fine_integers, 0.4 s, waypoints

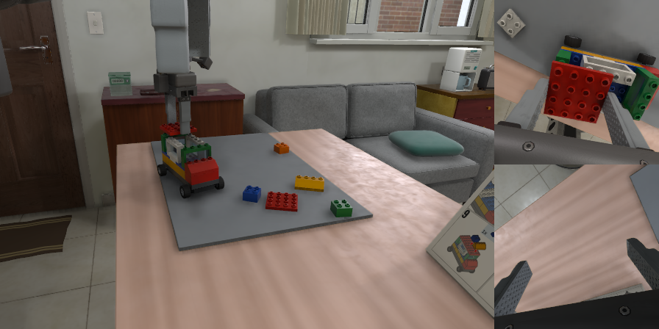R 457 -74 1162, 0 0 -100, 0 100 0, 110. L 345 390 962, 0 0 -100, 57 -82 0, 63. Base. Camera 510 -375 1184, -1 92 -38, 100 2 2
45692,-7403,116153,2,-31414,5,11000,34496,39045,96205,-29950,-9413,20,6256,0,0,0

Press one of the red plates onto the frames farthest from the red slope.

45672,-7438,116155,1,-31414,-3,11000,34448,39046,95859,-29987,-9386,26,5057,-10,0,0
